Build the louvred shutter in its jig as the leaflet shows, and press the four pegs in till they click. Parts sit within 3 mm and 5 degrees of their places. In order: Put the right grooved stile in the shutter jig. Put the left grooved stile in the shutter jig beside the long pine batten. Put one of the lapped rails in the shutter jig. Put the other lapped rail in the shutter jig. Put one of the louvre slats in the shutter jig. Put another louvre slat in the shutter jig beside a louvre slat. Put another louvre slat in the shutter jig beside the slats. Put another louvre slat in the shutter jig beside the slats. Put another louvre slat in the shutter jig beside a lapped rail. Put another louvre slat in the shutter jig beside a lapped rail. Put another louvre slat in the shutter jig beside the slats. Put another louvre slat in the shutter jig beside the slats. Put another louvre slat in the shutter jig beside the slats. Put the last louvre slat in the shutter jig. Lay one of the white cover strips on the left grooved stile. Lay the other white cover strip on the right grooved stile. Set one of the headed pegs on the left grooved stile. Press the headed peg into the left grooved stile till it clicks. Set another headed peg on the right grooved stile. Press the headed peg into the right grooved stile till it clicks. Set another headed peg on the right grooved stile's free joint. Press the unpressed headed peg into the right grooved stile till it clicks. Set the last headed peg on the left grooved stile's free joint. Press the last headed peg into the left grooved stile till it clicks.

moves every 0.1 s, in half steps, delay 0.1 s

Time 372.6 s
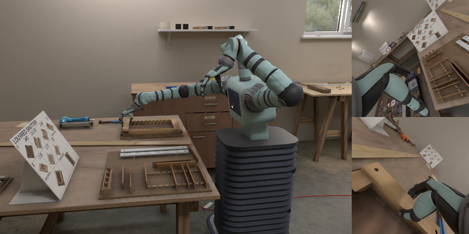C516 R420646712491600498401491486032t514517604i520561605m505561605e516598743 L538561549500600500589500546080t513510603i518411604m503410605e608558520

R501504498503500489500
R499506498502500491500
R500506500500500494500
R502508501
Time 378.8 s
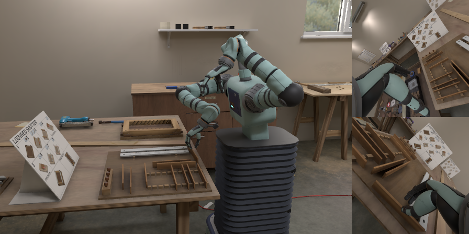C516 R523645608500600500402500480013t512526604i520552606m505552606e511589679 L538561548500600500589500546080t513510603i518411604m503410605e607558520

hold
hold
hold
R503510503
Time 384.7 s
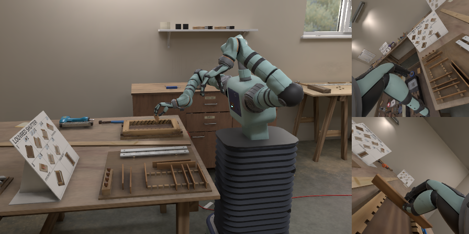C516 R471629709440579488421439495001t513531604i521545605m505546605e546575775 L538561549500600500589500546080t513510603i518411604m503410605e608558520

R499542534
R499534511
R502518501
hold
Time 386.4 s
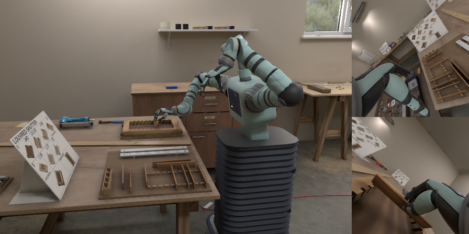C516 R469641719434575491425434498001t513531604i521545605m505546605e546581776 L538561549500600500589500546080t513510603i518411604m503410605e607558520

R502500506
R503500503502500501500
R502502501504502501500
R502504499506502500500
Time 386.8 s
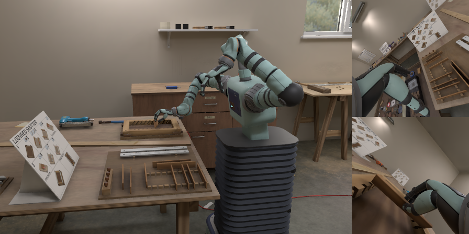C516 R469643719434574491426433498001t513531604i521545605m505546605e546582776 L538561549500600500589500546080t513510603i518411604m503410605e607558520

R501504498504500501500
R497504497
R493506498
R489512497
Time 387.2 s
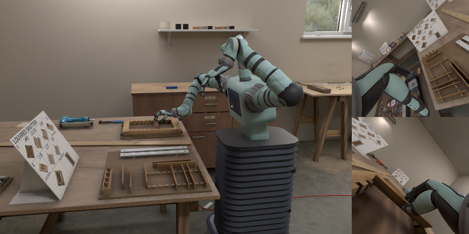C516 R469644719433574494426433496001t513531604i521545605m505546605e545584775 L538561549500600500589500546080t513510603i518411604m503410605e607558520

R487516497
R487516497
R487516499
R493508498
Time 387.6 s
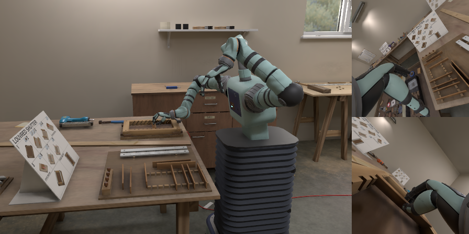C516 R466648718433574494426433496001t513531604i521545605m505546605e543587774 L538561549500600500589500546080t513510603i518411604m503410605e607558520

hold
hold
hold
hold
Rt501506498i499497499m500497499
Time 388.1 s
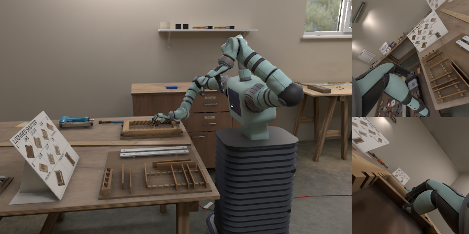C516 R465650718433574494426433496001t513531604i521545605m505546606e542588773 L538561549500600500589500546080t513510603i518411604m503410605e607558520

Rt501500500i500499500m500499500
Rt500499500i500501500m500501500
Rt500499500i500502500m500502500
Rt500498500i500503500m500503500
Rt500498500i500503500m500503500
Rt500496500i500506500m500505500
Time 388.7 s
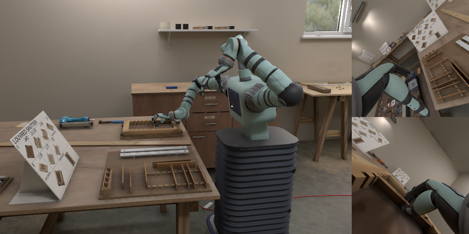C516 R465650718433574494426433496006t513529605i521547606m506548606e542588773 L538561549500600500589500546080t513510603i518411604m503410605e607558520

hold
Rt500499500
Ri499501500
R507492502m500500499
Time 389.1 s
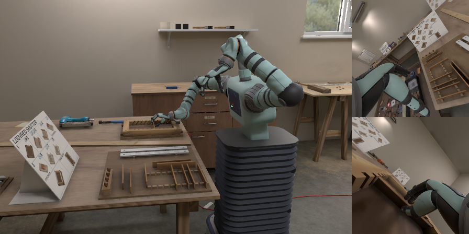C516 R465650718433574494426433496014t512525605i521552606m506553606e542588773 L538561549500600500589500546080t513510603i518411604m503410605e607558520

R513484503
R517470501
R519456501
R515442502
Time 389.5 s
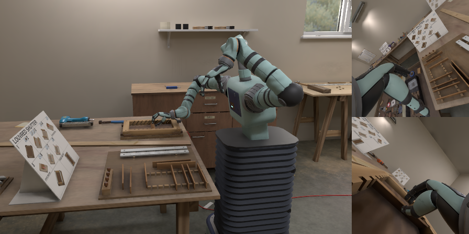C516 R467646718434574494426433496014t513526605i520553606m506553605e544586774 L538561549500600500589500546080t513510603i518411604m503410605e607558520

R507428502
R502430501
R502450499
R502470499
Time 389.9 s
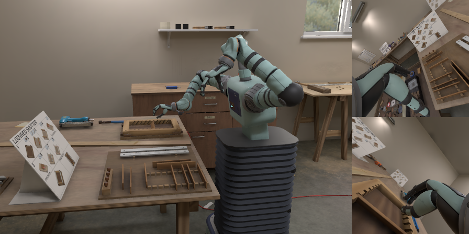C516 R469633719434574494426433496014t513526605i520553606m506553605e549577777 L538561549500600500589500546080t513510603i518411604m503410605e607558520

hold
hold
hold
hold
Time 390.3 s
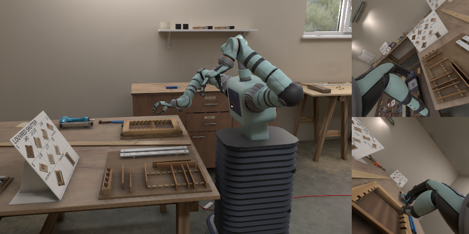C516 R469629719433574494426433496014t513526605i520553606m506553605e550575777 L538561549500600500589500546080t513510603i518411604m503410605e607558520

hold
R502496501
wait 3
B499503500
B497511500
B495523500
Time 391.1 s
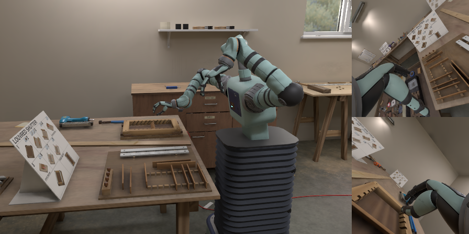C516 R469629718434574493426433496014t513526605i520553606m506553605e550575777 L538561548500600500589500546080t513510603i518411604m503410605e608558520

B493534499
B490544499
B488552500
B487558500
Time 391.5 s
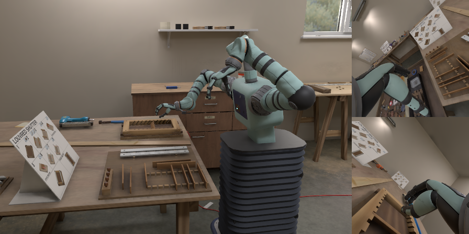C516 R475629702433574494426433496014t513526605i520553606m506553605e555575763 L544561532500600500589500546080t513510603i518411604m503410605e613559506

B486561499
B486561499
B487558500
B488554500
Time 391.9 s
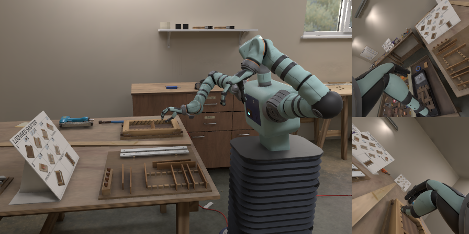C516 R485629676433574494426433496014t513526605i520553606m506553605e565575738 L554561506500600500589500546080t513510603i518411604m503410605e622558481

B489547499
B491538499
B494527500
B497515500
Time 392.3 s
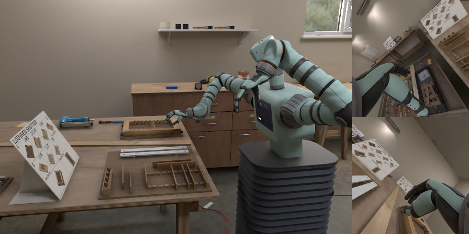C516 R492629657433574494426433496014t513526605i520553606m506553605e573575718 L561562487500600501589499546080t513510603i518411604m503410605e629558461

hold
hold
hold
hold
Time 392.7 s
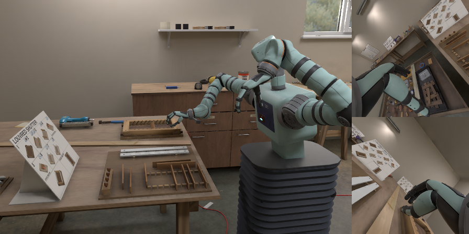C516 R492630657434574494426433497014t513526605i520553606m506553605e574575714 L560561486500600500589500546080t513510603i518411604m503410605e630557457

hold
hold
hold
hold
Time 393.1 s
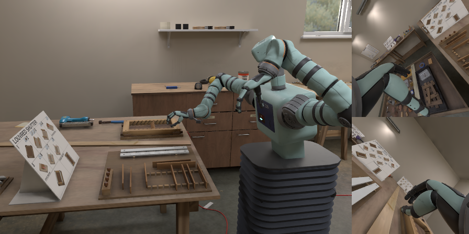C516 R493629656433574494426433496014t513526605i520553606m506553605e574575714 L561561485500600500589500546080t513510603i518411604m503410605e630558457

R498498486499500498500
R496496464500500494500
R491494430501498487500
R487494402501498483500
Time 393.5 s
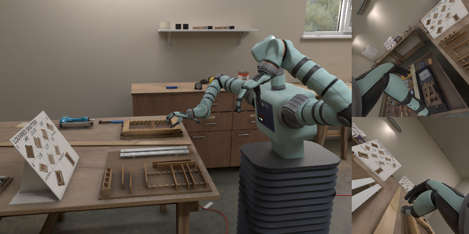C516 R492629652435576494424435497014t513526605i520553606m506553605e571577713 L561561486500600500589500546080t513510603i518411604m503410605e630558457

R490494382502498479500e410528438
R496494372504498476500
R503494370504498476500
R514494372501498475500e417522403
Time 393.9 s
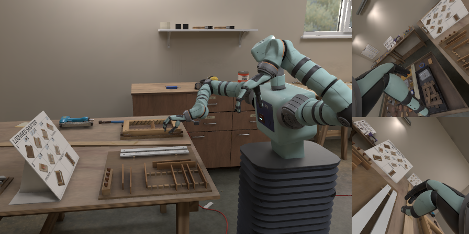C516 R490629624450586495414450494014t513526605i520553606m506553605e553583701 L561561486500600500589500546080t513510603i518411604m503410605e630558457

R525494375501498475500e425512394
R536494376504496476500e436508389
R545496378504496476500e448506386
R553496384502498477500e460502385
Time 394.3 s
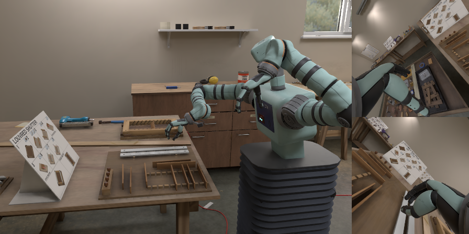C516 R496629596467594496406467491014t513526605i520553606m506553605e536587678 L561561486500600500589500546080t513510603i518411604m503410605e630558457

R560494388502498477500e470498384
R568494392502498479500e480492383
R575496396502498479500
R578498401502498479500
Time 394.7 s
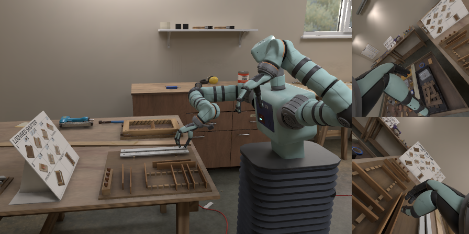C516 R510629570484599498402484490014t513526605i520553606m506553605e529586651 L561561486500600500589500546080t513510603i518411604m503410605e630558457

R577508410503496481500
R572522422501496483500
R550546447499498488500
R527562472498500494500
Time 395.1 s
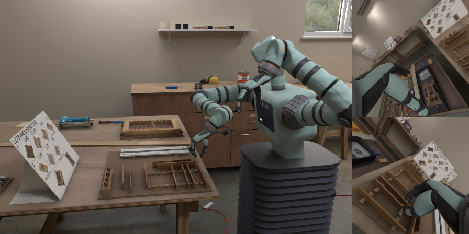C516 R525632553497600501401497488014t513526605i520553606m506553605e531585628 L561561485500600500589500546080t513510603i518411604m503410605e630558457

R512556490499500498500
R504540501
R503518503
hold
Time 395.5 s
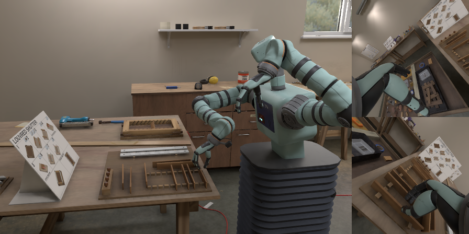C516 R529645549500600501401500488014t513526605i520553606m506553605e533593623 L561561486500600500589500546080t513510603i518411604m503410605e630558457

R501498502
R501498502
R501500504
R501510504
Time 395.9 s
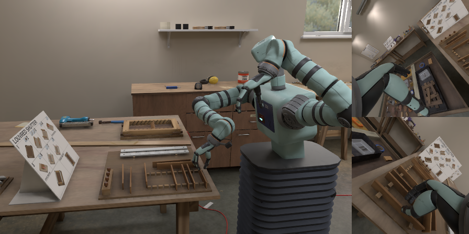C516 R529645548500600500401500487014t513526605i520553606m506553605e533593624 L561561485500600500589500546080t513510603i518411604m503410605e630558457

R502520501
R502524501
R502524501
R501514502
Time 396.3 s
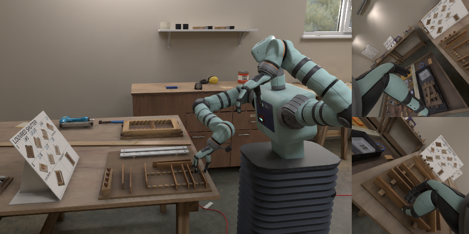C516 R529650549500600500401500487014t513526605i520553606m506553605e534596624 L561561486500600500589500546080t513510603i518411604m503410605e630558457

hold
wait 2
Rt500505500i500494500m500496500
hold
Rt500505500i500494500m500496500
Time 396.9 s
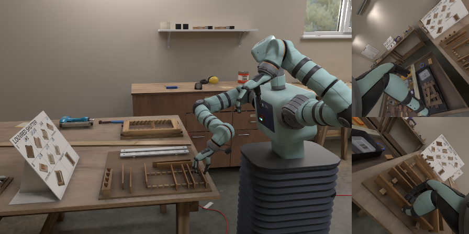C516 R529651549500600500401500487012t513527605i520551606m506552605e534598624 L561561486500600500589500546080t513510603i518411604m503410605e630558457

Rt500505500i500494500m500495500
hold
Rt500500499i500499499m500495500
Rt500505498i499495498m500499499
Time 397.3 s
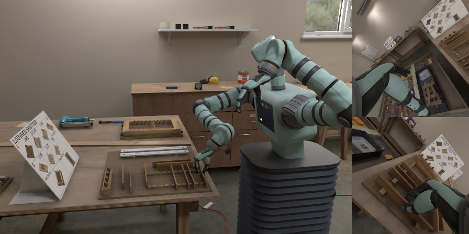C516 R529651548500600500401500487003t513531605i520546607m506547605e534597624 L561561486500600500589500546080t513510603i518411604m503410605e630558457

Rt501511496i499494497m499498498
Rt502516494i498492497m499497497
Rt502515495m499496498
R503488503
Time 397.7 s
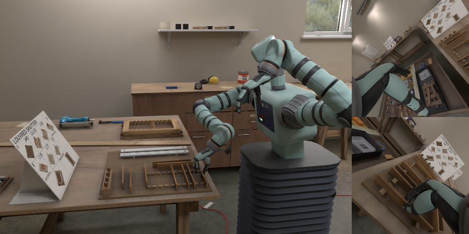C516 R529652548500600500401500488002t513531605i521545606m505546605e534598624 L561561486500600500589500546080t513510603i518411604m503410605e630558457

R503476503t501513496i498491497
R502462501m500495498
R502452501
R502438501
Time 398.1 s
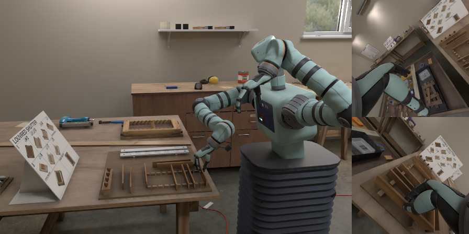C516 R529647549499600500401499488001t512532605i521545606m505547605e533595624 L561561486500600500589500546080t513510603i518411604m503410605e630558457

R502424501
R501426502
R501446504
R502468501
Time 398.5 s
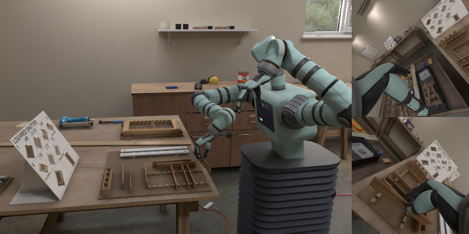C516 R529634548499600500401499487001t512532605i521544606m505547605e532585624 L561561486500600500589500546080t513510603i518411604m503410605e630558457

R502486501
hold
hold
R488496516t503513495
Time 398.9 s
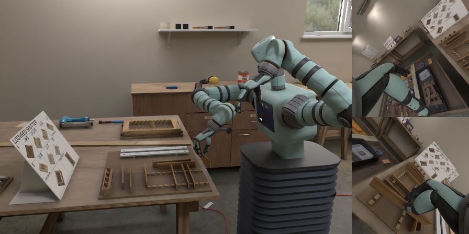C516 R529629548500600500401500487001t512532605i521544606m505547605e532582624 L561561486500600500589500546080t513510603i518411604m503410605e630558457

R474496532499500502500e491516536
R452498557498502507500e489524563
R426498579496504509500e487522589
R416498592495504512500
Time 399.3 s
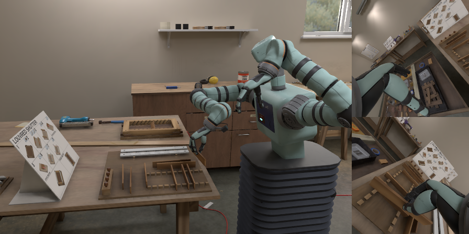C516 R522629555497600500401497488001t512532604i521544606m505547605e530584632 L561561485500600501589500546080t513510603i518411604m503410605e630558457

R409498598496504514500
R410496602497504513500
R414498603497504513500
R420498607496504514500
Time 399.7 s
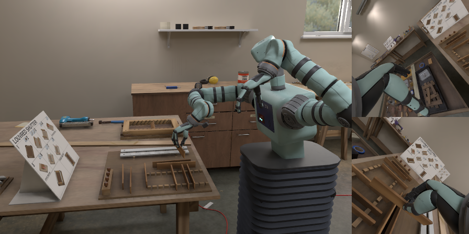C516 R504629573489599497401489491001t512532604i521544606m505547605e530588655 L561561486500600500589500546080t513510603i518411604m503410605e630558457

R423496613496504514500
R429498617496504516500
R434498620496504516500t504513495m500494496
R441498622496504516500e545488581
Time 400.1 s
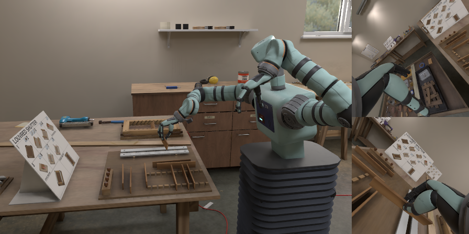C516 R484629601478597494403478494001t512532604i521544606m505547605e537590678 L561561486500600500589500546080t513510603i518411604m503410605e630558457

R447498625496504516500
R458498626496504516500
R466498630496504516500
R473498634496504516500
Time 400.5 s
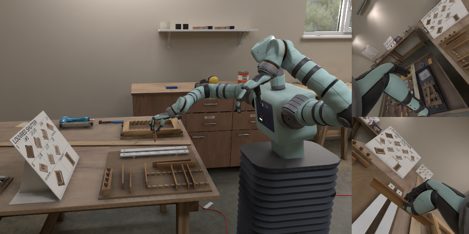C516 R472629625468594492405468497001t513532604i521544606m506546604e548587695 L561561486500600500589500546080t513510603i518411604m503410605e630558457

R481498634496504516500e563480555
R490498636497504518500e563476549
R500498635497504518500
R510500634498504515500
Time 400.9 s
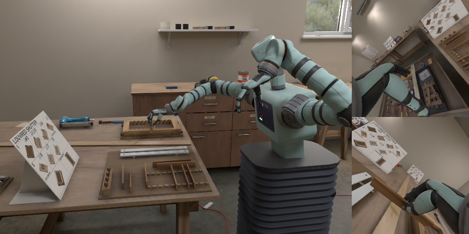C516 R466629658455589491411455501001t513532604i521544606m506546604e563583708 L561561486500600500589500546080t513510603i518411604m503410605e631558457

R517498634498504515500
R525498634498502515500
R533498632498502515500
R535500627498502515500
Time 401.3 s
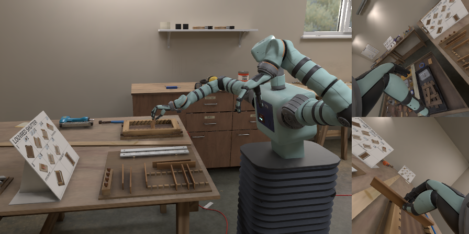C516 R468629685446584490416446504001t513532604i521544606m506546604e578580716 L561561486500600500589500546080t513510603i518411604m503410605e630558457

R536504621498504515500
R532520601499504513500m499495498
R525538574499504511500
R513544540
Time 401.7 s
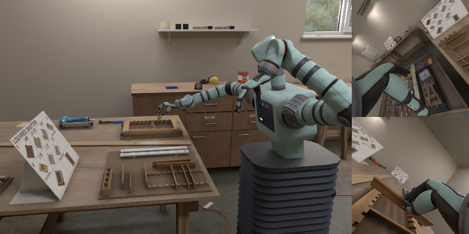C516 R476631714437577490422438506001t513532604i521544606m506546604e592592720 L561561486500600500589500546080t513510603i518411604m503410605e630558457

R506538513
R502520499
hold
hold
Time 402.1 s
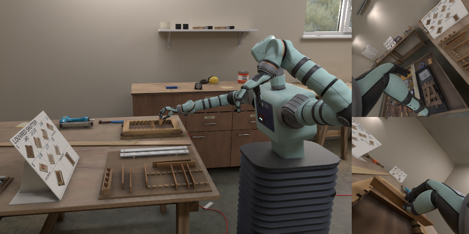C516 R478639720435576490424436507001t513532604i521544606m506547605e595605718 L561561486500600500589500546080t513510603i518411604m503410605e630558457

hold
R502496499
hold
hold
R501494498
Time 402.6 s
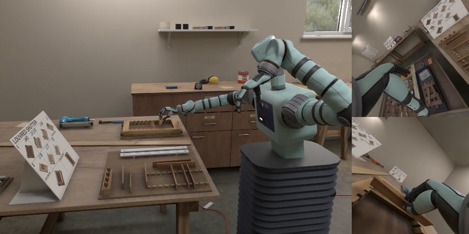C516 R478639720435575490424435507001t513532604i521544606m506547605e595605718 L561561486500600500589500546080t513510603i518411604m503410605e630558457

hold
hold
hold
R496504501501496502500
R492512500499490502500
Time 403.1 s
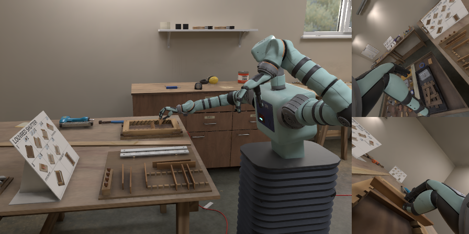C516 R478639719435575490424435507001t513532604i521544606m506547605e595605718 L561561486500600500589500546080t513510603i518411604m503410605e630558457

R496514499e491540484
R500512500
R501506504
R501500504
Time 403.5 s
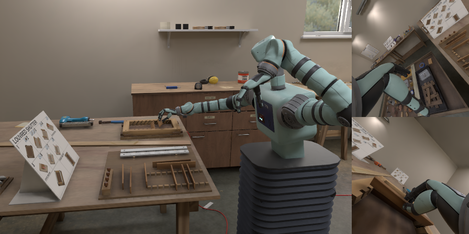C516 R476642720435575487424435504001t513532604i521544606m506547605e593612715 L561561486500600500589500546080t513510603i518411604m503410605e630558457

R502498501504500501500
R502500499506500500500
R501502498506500500500
R501502498
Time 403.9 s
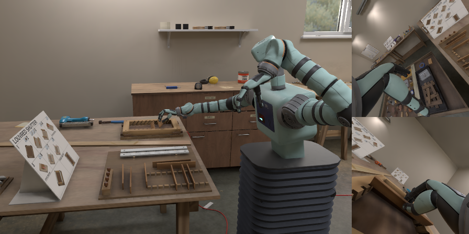C516 R476643720435575488424435503001t513532604i521544606m506547605e593613715 L561561486500600500589500546080t513510603i518411604m503410605e630558457

R497504497
R493506496
R491512496
R487516497
